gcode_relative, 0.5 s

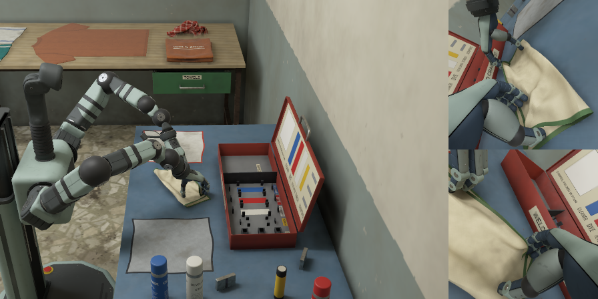R 568 -68 22, -1 1 -100, 91 42 0, 62, tips 13 2 104, 18 76 105, 3 76 105, -11 77 102. L 500 92 20, 0 0 -100, -58 82 0, 49, tips 13 -8 104, 18 -70 105, 3 -70 105, -10 -70 102. Base. Camera 528 -1606 1132, 8 85 -52, 100 -8 3

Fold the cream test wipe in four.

T1 G91 G1 X0.0 Y0.0 Z0.0 A0.0 B0.0 C0.0 S62.1
T2 G91 G1 X-3.2 Y4.4 Z-0.5 A0.0 B0.0 C0.0 S48.5
